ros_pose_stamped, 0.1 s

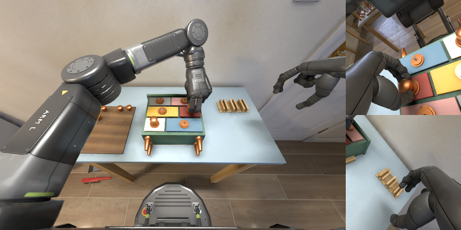R 381 -345 230, 0 0 -100, 94 33 0, 55, tips 15 12 125, 24 81 125, 6 82 125, -10 40 66, -22 39 59. L 429 -71 136, 0 0 -100, 98 22 0, 22, tips 15 -28 124, 25 -64 125, 7 -65 125, -10 -43 56, -22 -41 51. Base. Head 0 46. Camera 133 -2 468, 60 0 -80, 0 -100 0
right_pose: {position: {x: 0.3807, y: -0.3448, z: 0.2299}, orientation: {x: -0.578, y: -0.816, z: 0.001, w: 0.000}}
right_gripper: {position: 0.0545}
right_thumb: {thumb_x: 0.0147, thumb_y: 0.0117, thumb_z: 0.1245}
right_index: {index_x: 0.0238, index_y: 0.0810, index_z: 0.1253}
right_middle: {middle_x: 0.0061, middle_y: 0.0815, middle_z: 0.1254}
right_ring: {ring_x: -0.0100, ring_y: 0.0399, ring_z: 0.0661}
right_little: {little_x: -0.0216, little_y: 0.0387, little_z: 0.0594}
left_pose: {position: {x: 0.4288, y: -0.0708, z: 0.1360}, orientation: {x: 0.625, y: 0.781, z: -0.001, w: 0.002}}
left_gripper: {position: 0.0222}
left_thumb: {thumb_x: 0.0154, thumb_y: -0.0277, thumb_z: 0.1245}
left_index: {index_x: 0.0246, index_y: -0.0644, index_z: 0.1253}
left_middle: {middle_x: 0.0066, middle_y: -0.0655, middle_z: 0.1252}
left_ring: {ring_x: -0.0104, ring_y: -0.0427, ring_z: 0.0561}
left_little: {little_x: -0.0219, little_y: -0.0415, little_z: 0.0512}
base: {forward: 0.0000, left: 0.0000, turn_left: 0.000}
head: {pan: 0.001, tilt: 0.800}

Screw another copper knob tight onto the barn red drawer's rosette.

right_pose: {position: {x: 0.3809, y: -0.3453, z: 0.2292}, orientation: {x: -0.578, y: -0.816, z: 0.002, w: 0.001}}
right_gripper: {position: 0.0547}
right_thumb: {thumb_x: 0.0148, thumb_y: 0.0110, thumb_z: 0.1245}
right_index: {index_x: 0.0238, index_y: 0.0808, index_z: 0.1253}
right_middle: {middle_x: 0.0061, middle_y: 0.0816, middle_z: 0.1254}
right_ring: {ring_x: -0.0100, ring_y: 0.0398, ring_z: 0.0661}
right_little: {little_x: -0.0212, little_y: 0.0392, little_z: 0.0591}
left_pose: {position: {x: 0.4289, y: -0.0712, z: 0.1348}, orientation: {x: 0.521, y: 0.853, z: 0.000, w: 0.001}}
left_gripper: {position: 0.0244}
left_thumb: {thumb_x: 0.0154, thumb_y: -0.0267, thumb_z: 0.1245}
left_index: {index_x: 0.0246, index_y: -0.0664, index_z: 0.1253}
left_middle: {middle_x: 0.0066, middle_y: -0.0675, middle_z: 0.1252}
left_ring: {ring_x: -0.0106, ring_y: -0.0430, ring_z: 0.0557}
left_little: {little_x: -0.0211, little_y: -0.0407, little_z: 0.0512}
base: {forward: 0.0000, left: 0.0001, turn_left: 0.000}
